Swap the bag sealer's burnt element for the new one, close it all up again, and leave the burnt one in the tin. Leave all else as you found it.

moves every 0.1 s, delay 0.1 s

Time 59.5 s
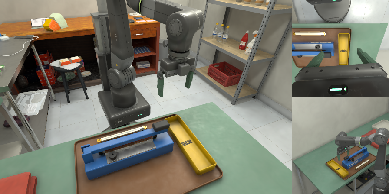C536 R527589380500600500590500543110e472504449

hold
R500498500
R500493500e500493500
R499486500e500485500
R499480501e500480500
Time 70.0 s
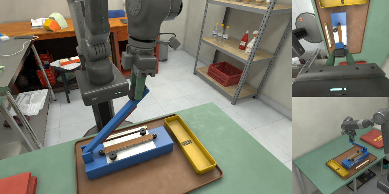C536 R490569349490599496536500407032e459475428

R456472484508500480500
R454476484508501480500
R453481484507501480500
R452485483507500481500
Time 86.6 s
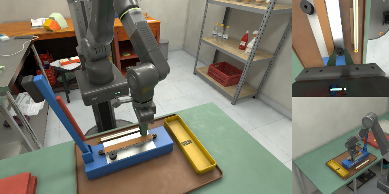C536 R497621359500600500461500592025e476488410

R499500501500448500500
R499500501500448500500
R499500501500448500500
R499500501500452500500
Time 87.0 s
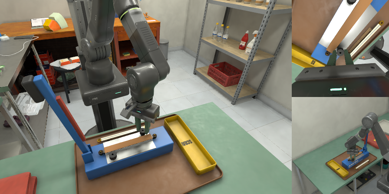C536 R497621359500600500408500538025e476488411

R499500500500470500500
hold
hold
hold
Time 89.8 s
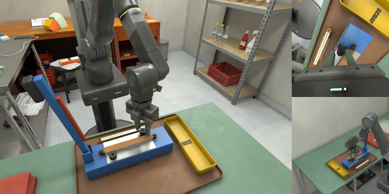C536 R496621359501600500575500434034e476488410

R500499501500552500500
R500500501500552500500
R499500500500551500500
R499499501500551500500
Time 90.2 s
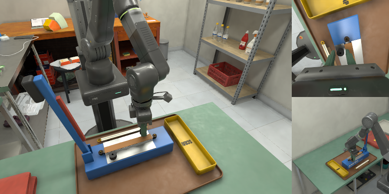C536 R497621359500600500508500400034e476488410

R499499501500552500500
R499499501500548500500
R499500500500530500500
R500499500499511500500
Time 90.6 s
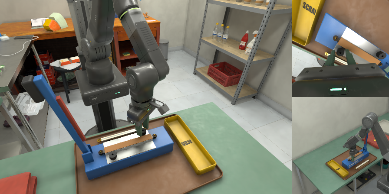C536 R496621359500600500441500420034e476488410

hold
hold
R499500501500498500486
R499500501500493500500
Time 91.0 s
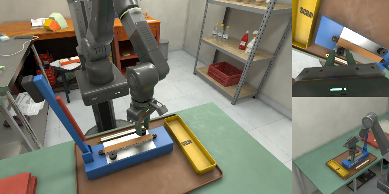C536 R497621359500600499437499422034e476488411

R499500501500476500500
R499499501500458500500
R499499501500450500500
R499499501500449500493
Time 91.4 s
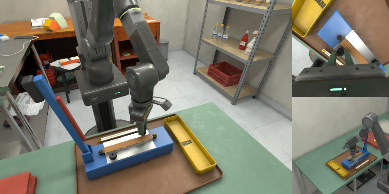C536 R496621359500600499477500403025e476488411

R500499501500449500504
R500499501500448500500
R500499501500448500500
R499499501500448500500
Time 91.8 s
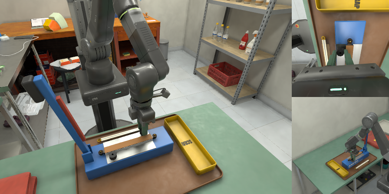C536 R496621359500600500551500414025e476488411

R499499501500448500500
R499499501500449500500
R499499501500449500500
R499500501500448500500
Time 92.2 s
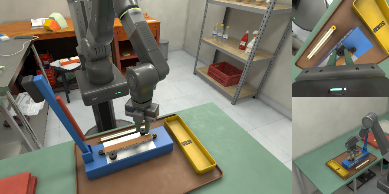C536 R497621359500600500597500474025e476488410

R499500501500448500500
R499500501500448500500
R499500501500448500500
R499500501500448500500
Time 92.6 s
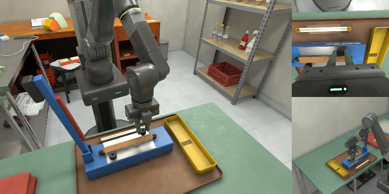C536 R497621359500600500587500550025e476488410

R499500501500449500500
R499500501500449500500
R499500501500448500500
R499500501500448500500
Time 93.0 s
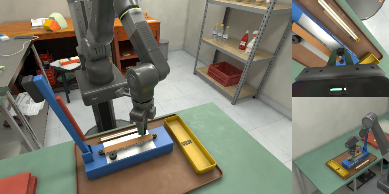C536 R497621359500600500528500596025e476488410

R499500501500448500500
R499500501500448500500
R499500501500449500500
R499500501500449500500
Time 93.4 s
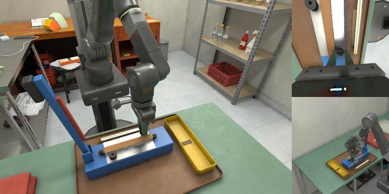C536 R497621359500600500452500588025e476488410

R499500501500448500500
R499500501500448500500
R499500501500448500500
R499500501500452500500
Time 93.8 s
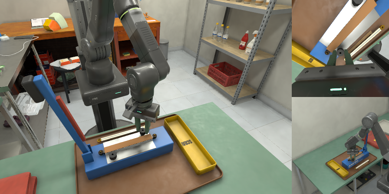C536 R497621359500600500404500529025e476488411

R499500501500470500500
R499500501500489500500
hold
hold
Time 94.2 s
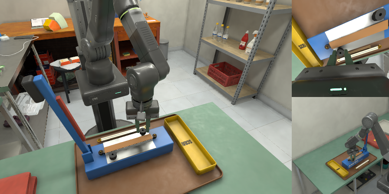C536 R497621359500600500400500493025e476488411

R499500501500502500510
R499500501500507500509
R499500501500524500500
R499500501500542500500
R500499500500550500500
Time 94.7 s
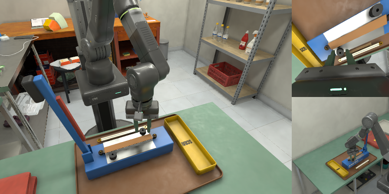C536 R496621360500600500400500509035e476488411

R500499500500551500500
R499500500500552500500
R499500500500552500500
R500499501500552500500
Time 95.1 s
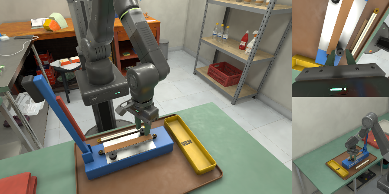C536 R496621359499600500434499575034e476488410

R500499501500552500500
R499499501499551500500
R499499500500551500500
R499499501500552500500
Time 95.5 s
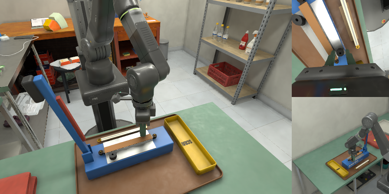C536 R496621359500600500506500600034e476488410

R499500501500552500500
R500500501500551500500
R500499500500551500500
R499499500500552500500
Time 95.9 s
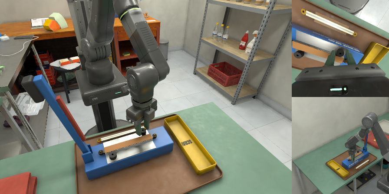C536 R496621359500600500574500567034e476488410

R499499501500552500500
R499500501500552500500
R500500501499551500500
R500499501499551500500
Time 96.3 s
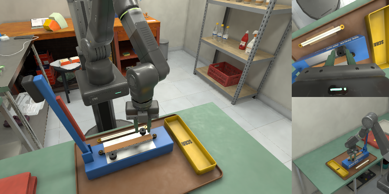C536 R496621359500600501600500496034e476488410

R499499501500552500500
R499499500500552499500
R499500500500552499500
R499499501500551500500
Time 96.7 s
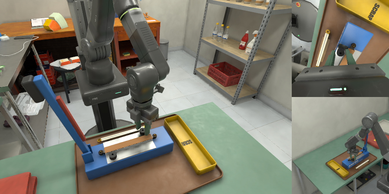C536 R497621359500600500569500427034e476488410

R499499501500551500500
R500499501500552500500
R500500501500552500500
R500500500500551500500
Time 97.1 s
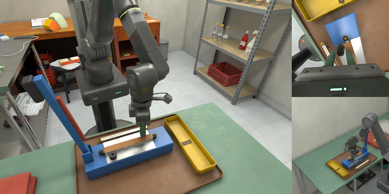C536 R496621359500600500498500400034e476488410

R499499500500548500500
R499499501500530500500
R499499501500511500500
hold
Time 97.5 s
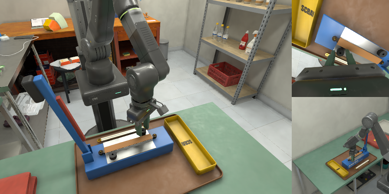C536 R496621359500600500439500421034e476488410

hold
R500500501499498500486
R500500501499493500500
R499499501500476500500
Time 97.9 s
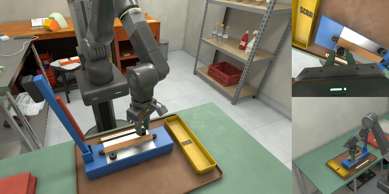C536 R497621359500600500438500422034e476488411

R499499500500458500500
R500499500500450500500
R500499501500449500500
R500499501500449500495
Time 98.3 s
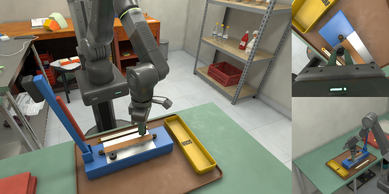C536 R496621359500600500486500401024e476488410

R500499501500448500500
R500499501500448500500
R500499501500448500500
R500499501500448500500
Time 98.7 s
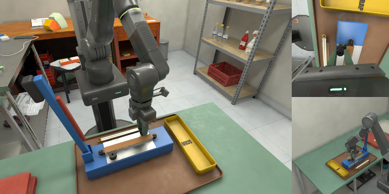C536 R496621359500600500559500419023e476488410

R500499501500448500500
R499499502500449500500
R499499502500449500500
R499499502500448500500
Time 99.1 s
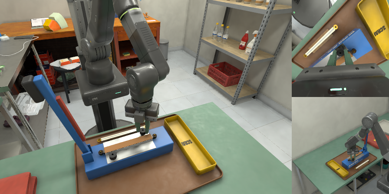C536 R497621359500600500599500484023e476488410

R499499502500448500500
R499499502500449500500
R499499502500449500500
R499499502500448500500
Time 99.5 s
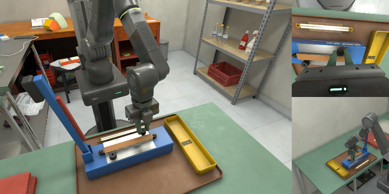C536 R497621359500600500582500558023e476488410

R499499501500448500500
R499499501500448501500
R498499501500448501500
R498499501500448500500
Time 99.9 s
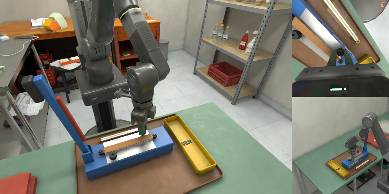C536 R497621359500600500518500598024e476488410

R498499501500449500500
R498499501500449500500
R499499501500448500500
R499499501500448500500
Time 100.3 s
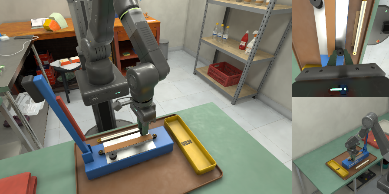C536 R497621359500600500444500583023e476488410

R499498500500448500500
R499498500500448500500
R499498500500452500500
R499498500500470500500
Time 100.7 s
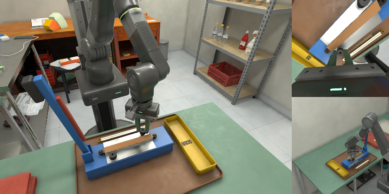C536 R497621359500600500402500520023e476488411

hold
hold
hold
R499499500499502500511
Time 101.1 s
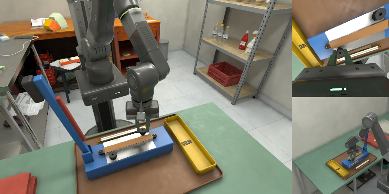C536 R497621359500600500400500493023e476488410

R499499500499506500500
R499499500500524500500
R499499500500542500500
R499499500500551500500
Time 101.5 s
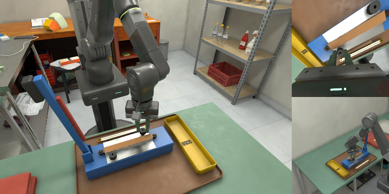C536 R497621359500600500402500517032e476488411

R499499501500552500500
R499499501500551500500
R499499501500551500500
R500499501500552500500
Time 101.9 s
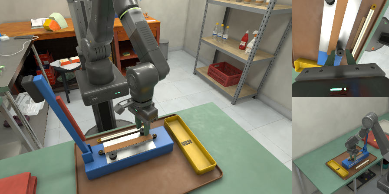C536 R496621359500600500442500581034e476488411

R500499501500552500500
R499500501500552500500
R499500501500552500500
R499499501500551500500
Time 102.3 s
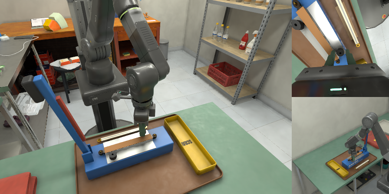C536 R496621359500600500516500599034e476488411

R500499501500551500500
R500499501500552500500
R499500500500552500500
R499500500500552500500
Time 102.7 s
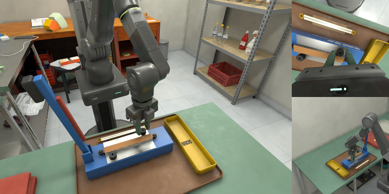C536 R497621359500600500580500560034e476488411

R499499501500551500500
R500499501500551500500
R500499501500552500500
R499500500500552500500
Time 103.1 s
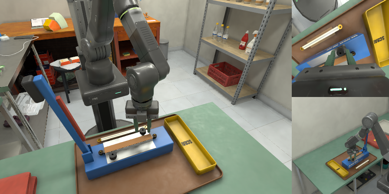C536 R497621359500600500599500487034e476488411

R499499500500551500500
R499499501499551500500
R499499501499552500500
R500500501500552499500
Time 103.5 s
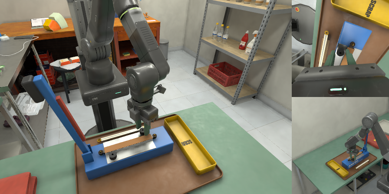C536 R496621359500600500561500421034e476488411

R500500500500552499500
R499499500500552500500
R499499501500551500500
R499499501500551500500
